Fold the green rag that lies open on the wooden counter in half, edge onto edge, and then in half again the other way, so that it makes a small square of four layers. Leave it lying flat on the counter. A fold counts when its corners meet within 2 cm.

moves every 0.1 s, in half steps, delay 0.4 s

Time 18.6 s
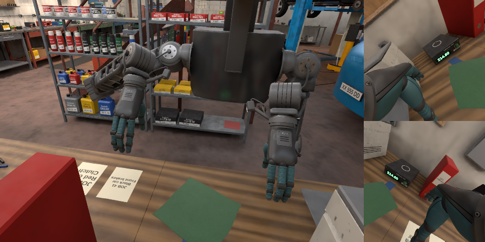C528 R471578378499600501481501402096t515488623i521606624m504606625r487607622e417570459 L561592356500600499520501598096t515512623i521394624m504394625r487393622e605616419

hold
Lm500502500
Li498500500m500519499r500511501
Li496500500m500544485r500542494
Li495500500m502556462r502564467
Lm502543456r503553447
Li498500500m502519467
Lr501503475
Lm500501493r500500492
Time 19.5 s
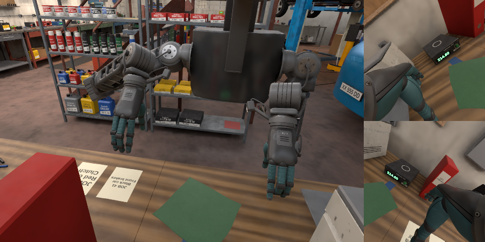C528 R471578378499600501481501402096t515488623i521606624m504606625r487607622e417570459 L561592356500600499520501598087t515512623i518395624m504426618r487421621e605616419

Lm500500496r500499496
Rm500498500 Lr500500498
Ri498500500m500481499r500489501
Ri496500500m500456485r500458494
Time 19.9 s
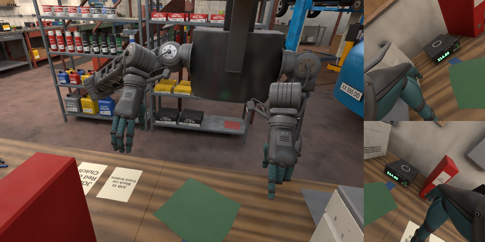C528 R471578378499600501481501402096t515488623i521606624m504606625r487607622e417570459 L561592356500600499520501598072t515512623i516395624m506456577r490460568e605616419

Ri495500500m502444462r502436467
Rm502457456r503448447
Ri498500500m502481467r502476456
Rr501495477
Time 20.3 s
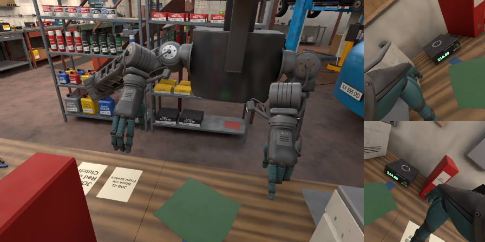C528 R471578378499600501481501402096t515488623i520606624m504595625r487600622e417570459 L561592356500600499520501598072t515512623i516395624m506456575r490460566e605616419

Rm500499493r500499493
Rm500500496r500500495
R500498500 L500498500
R500490500e500490500 L500490500e500490500
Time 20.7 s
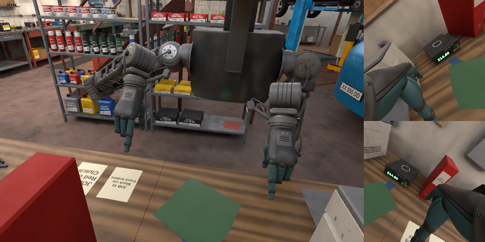C528 R471578378499600501481501402071t515488623i516605624m506544579r490540571e417570459 L561592356500600499520501598072t515512623i516395624m506456575r490460566e605616419

R500478500e500478500 L500478500e500478500
R500468500e499466502 L500468500e501466503
R500460500e500460500 L500460500e500460500
R500450500e501456496 L500450500e498454495
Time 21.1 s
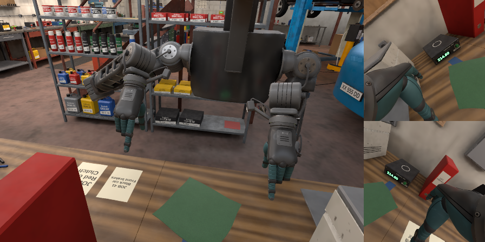C528 R471577378499600501481501402072t515488623i516605624m506544575r490540567e417570459 L561592356500600500520501598072t515512623i516395624m506456575r490460566e605616419

R500444500e500454494 L500444500e494450492
R500446500e499454496 L500446500e496452494
R500454500e501454498 L500452500e499454497
R500456500e500456500 L500456500e500456500
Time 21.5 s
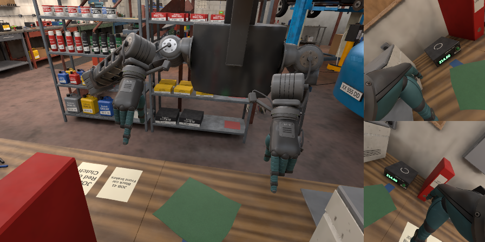C528 R471570378499600501481501402072t515488623i516605624m506544575r490540566e417564459 L561585356500600499520501598072t515512623i516395624m506456575r490460566e604610419

R500458500e499456502 L500460500e501456503
R500456500e500456500 L500458500e501456503
R500456500e500454500 L500456500e500454500
R500456500e500454500 L500456500e500454500
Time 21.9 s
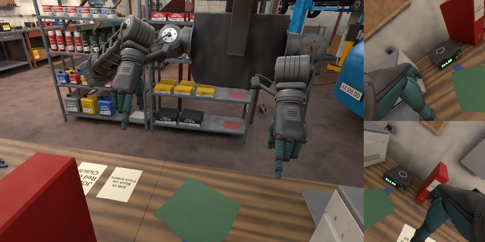C528 R471559378499600501481501402072t515488623i516605624m506544575r490540566e417552458 L561573356500600499520501598072t515512623i516395624m506456575r490460566e604598418

R500456500e500456500 L500456500e500456500
R500458500e500456500 L500458500e502456501
R500456500e500456500 L500454500e500456500
R500454500e500454500 L500454500e500454500
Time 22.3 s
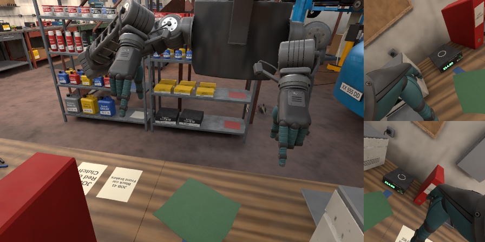C528 R471551378499600501481501402072t515488623i516605624m506544575r490540566e417546458 L561565356500600499520501598072t515512623i516395624m506456575r490460566e604591418

R500454500e500454500 L500454500e500454500
R500456500e500454500 L500456500e502454501
R500454500e500454500 L500454500e500454500
R500454500e500454500 L500454500e500454500
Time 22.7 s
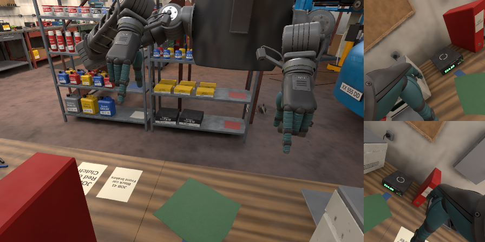C528 R471541378499600501481501402072t515488623i516605624m506544575r490540566e417534458 L561555356500600499520501598072t515512623i516395624m506456575r490460566e604580418

R500454500e500454500 L500454500e500454500
R500456500e500456500 L500456500e499456502
R500456500e500456500 L500456500e499456502
R500460500e499456502 L500460500e502458505
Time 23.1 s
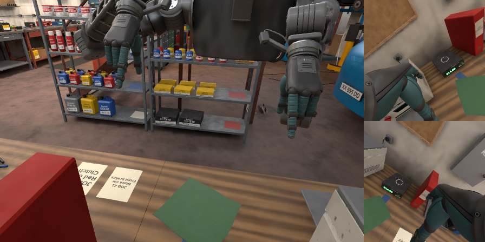C528 R471532378499600501481501402072t515488623i516605624m506544575r490540566e417527458 L561547356500600499520501598072t515512623i516395624m506456575r490460566e604573418

R500468500e499456508 L500468500e507460509
R500480500e499470508 L500480500e507472509
hold
R500498500 L500498500
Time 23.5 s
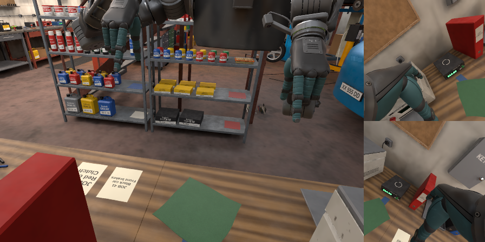C528 R471522378499600501481501402072t515488623i516605624m506544575r490540566e417516458 L561537356500600499520501598072t515512623i516395624m506456575r490460566e604562418

hold
hold
hold
hold
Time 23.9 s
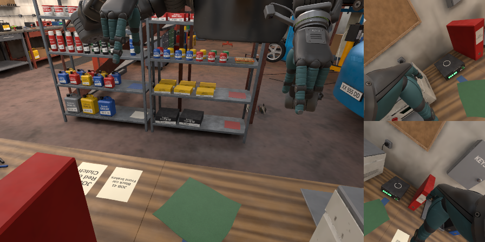C528 R471520378499600501481501402072t515488623i516605624m506544575r490540566e417512459 L561535356500600499520501598072t515512623i516395624m506456575r490460566e605558419

B500496501
B500485504
B501469507
B502457509
B501456509
B500467508
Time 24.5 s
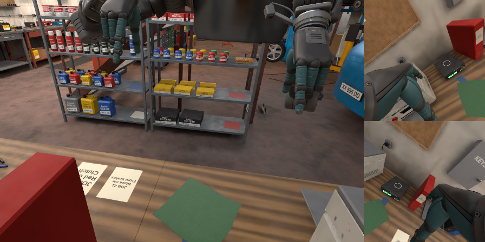C528 R471520378500600501481501402072t515488623i516605624m506544575r490540566e417512459 L561535356500600499520501598072t515512623i516395624m506456575r490460566e604558419

hold
hold
hold
hold
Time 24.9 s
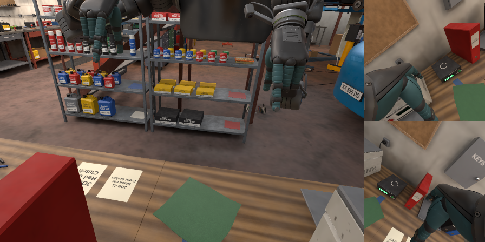C528 R458520378499600501483500401072t515488623i516605624m506544575r490540566e403512459 L548535358499600499518501598072t515512623i516395624m506456575r490460566e591558423

hold
hold
hold
E490503
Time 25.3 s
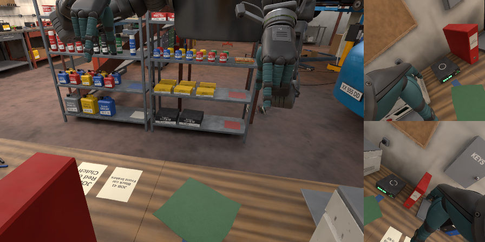C528 R456520378500600501484501401072t515488623i516605624m506544575r490540566e399512458 L546535359500600499517501599072t515512623i516395624m506456575r490460566e588558424

E464509
E431518
E403525
E394528
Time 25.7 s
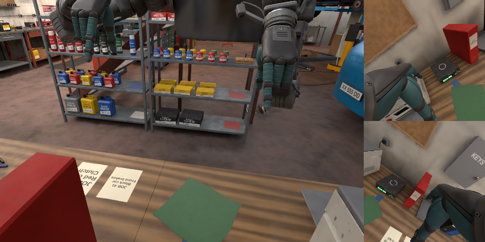C528 R456520378499600501484501401072t515488623i516605624m506544575r490540566e400512458 L546535359500600499517501599072t515512623i516395624m506456575r490460566e588558424

E406525
E437517
hold
hold
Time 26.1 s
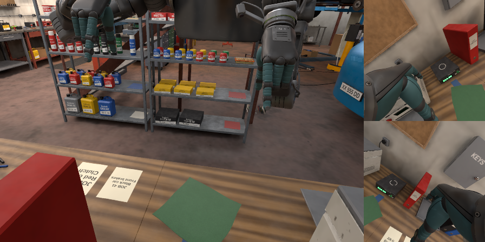C528 R455520378499600501484501401072t515488623i516605624m506544575r490540566e400512458 L546535359500600499517501599072t515512623i516395624m506456575r490460566e588558424

hold
hold
hold
hold
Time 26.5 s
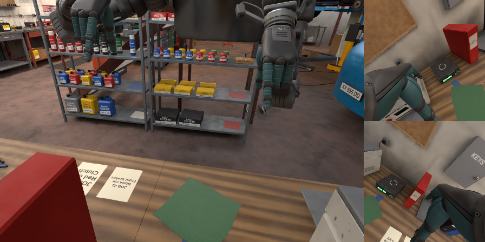C528 R455520378499600501484501401072t515488623i516605624m506544575r490540566e400512458 L546535359500600499517501599072t515512623i516395624m506456575r490460566e588558424

R508514499500504498500 L498512498500502502500e513504506
R518534497497506496500t500509502i500492502m500500498r500500499 L495526497499506504500t500491502i500508502m500500499r500500499e529508513
R536564496497512492500t500504501i499496501m500500499 L491548495499512508500t500496501i500504501r499500500e555512523
R548590496494518489500t500505501i499496501 L487568494500518512500t500495501i500504501r500500501e580510527
R564616493492522487500t500507502i500492502 L484590491500524514500t500493502i500508502r500500499e599506534
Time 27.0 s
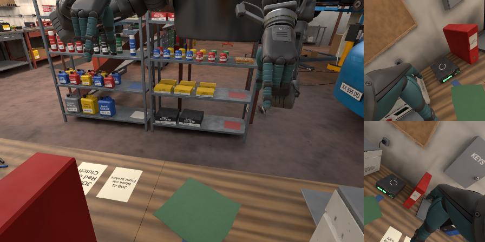C528 R456521378500600500483500401072t515488623i516605624m506544575r490540566e400513458 L546535359499600499517501599072t515512623i516395624m506456575r490460566e589558424

R572634492489524486500t500516503i500483503m500500497r500500497 L482604489499526518500t500484503i500517503m500500497r500500497e587506548
R580650490487526486500t500503501i500496501m500500501r500500501 L478618488501528520500t500497501i500504501m500501500r500500499
R581660490487528486500t500513501i500489501m500500499r500500499 L476626488501528520500t500487501i500512501m500500498r500500499
R586664491485528486500t500493498i500507498m500500502r500500502 L477632486501528520500t500507498i500494498m500500502r500500502
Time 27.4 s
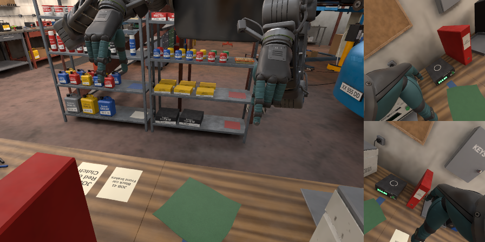C528 R465537377506600496472498404062t515494625i515599626m506544574r490540566e404522459 L543548357492600500528502596062t515506625i516401626m506456574r490460566e603560429

R584662492486526488500t500500498i500505498e583582524 L479632485501528520500t500500498
R578656493486522490500t500498498i500507498e581568521 L482630487503524518500t500502498i500493498
R568646492488518492500t500503499i500500499e578558515 L482624489502520514500t500497499i500500499
R556630494491514495500t500501499i500497499e567546511 L486614490502514510500t500499499
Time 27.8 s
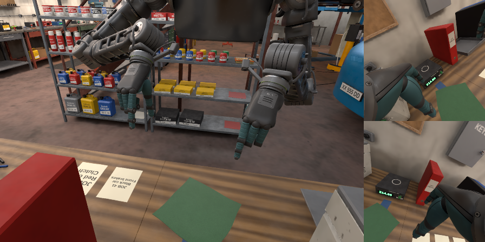C528 R482568375515598486454494411044t515506627i515587628m506544573r490540565e418540463 L538572355480598504546506589044t515494627i516414628m506456572r490460565e613561439

R546614496495508497500t500502500i500496500 L491604493501510506500t500498500i500504500
R534600496498504498500t500503500i500495500 L495596493t499497500i499504500
R528592497t500504500i500494500 L495594497t499496500i499504500
R520574501 L498580498t500497500i500504500
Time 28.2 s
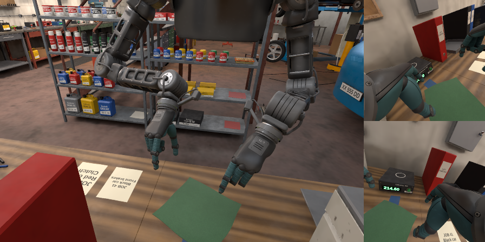C528 R497597373518595476443491419048t515504625i515592625m506544574r490540566e433553466 L534597353471595510557509581048t515496625i516409626m506456574r490460566e615561440

R514554502t500503500i500496500e519508495 L500558500t500497500i500504500
R506528499t500503500i500496500 L500530498t500497500i500504500
R502510498t500516499i501483499m500500498r500500498 L498512500t501489499i501511499m500500499r500500499
Rt500504500i500495500m500499500r501500500 Lt500498500i500501500m501500500r501500500
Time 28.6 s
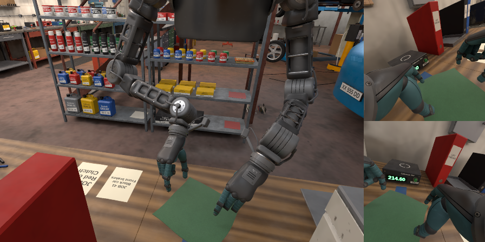C528 R503616373518595475441490420042t515508625i515586625m506544574r490540566e442557466 L533615352471595511559509580043t515492625i515413626m506456574r490460566e613561439

Rt500499500i500503500 Lt501488499i501512499m500500499r500500499
Rt500493500m500500501r500500501 Lt500504500i500496500m500500501r500500501
Lt500504500
Li499492500
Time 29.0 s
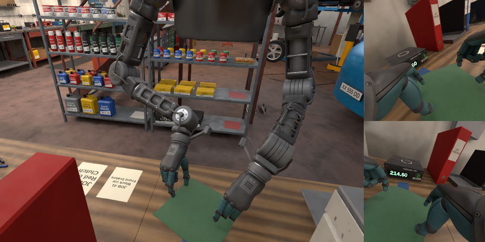C528 R504619373518595475441490420029t515516624i516576625m506544573r490540565e443558465 L533619352470595510559510580033t515486624i515421625m506456574r490460566e612561439

hold
R500504500 L500504498
R502510502 L500510498
R505518503 L500520498
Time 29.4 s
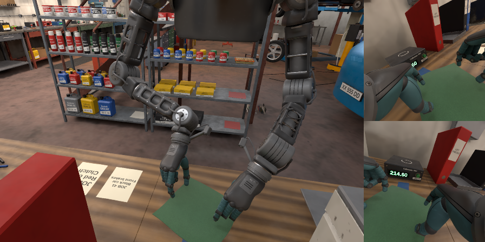C528 R504619373518595475441490420037t515511624i515583625m506544574r490540566e443558465 L533619352471595510559510580036t515488624i515418625m506456574r490460566e612561439

R507526505 L500528498
R505528505 L497528496
R503524504 L497524496
R503514506500498500500 L499516504500498500500
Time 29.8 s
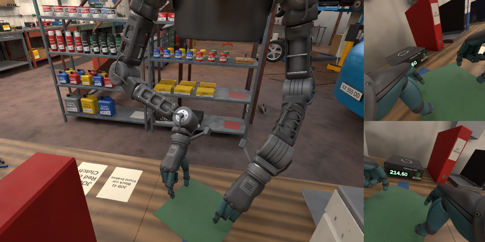C528 R504621373518595475441490420037t515511624i515583625m506544574r490540566e444558466 L533621352471595510559510580037t515489624i515417625m506456575r490460566e612561439

R504506511500494500500 L503508518500494500500
R502502526498488500500 L507508543498488500500
R501502540498482502500 L512508569498482500500t499501500
R501502553498476502500t499499500e457484522 L517508588498476500500
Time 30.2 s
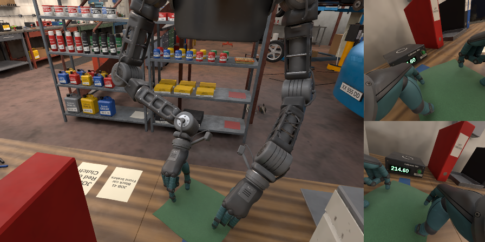C528 R505626374518595475441490420037t515511624i515583625m506544574r490540566e446559466 L533625351470595510559510580038t516490624i515417625m506456575r490460566e611561438

R502502560498470502500e449478523 L522508602498470502500t498503500e508496627
R503500564496468503500e450476527 L521506610496468503500t498504500e512486630
R505500566496468501500e452474529 L522506614496468501500t497505500e512476626
R505502564496470501500t498498500 L521506608496470501500t497506500e500470620
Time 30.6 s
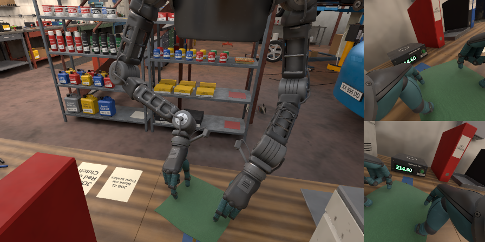C528 R506626381521595476451489413036t516512624i515583625m506544574r490540566e440557470 L535625361469595506549511586035t516486624i515417625m506456575r490460566e611563452

R502502557498472500500 L519506596496472501500e493466611
R504502546498476500500 L516506578498476500500t497507500e487468590
R504502534498484500500 L512506559498484498500e490474563
R501502520498490500500 L508506537498490498500t497507501e494482538
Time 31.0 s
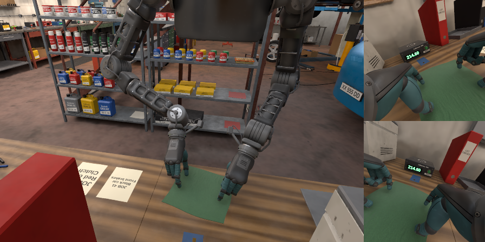C528 R507625392524595479468487406037t516511624i515583625m506544574r490540566e433553474 L538625379468595498532513594035t516486624i515417625m506456575r490460566e613560471

Lt498506501e497492517
hold
R500502502 Lt498506500
hold
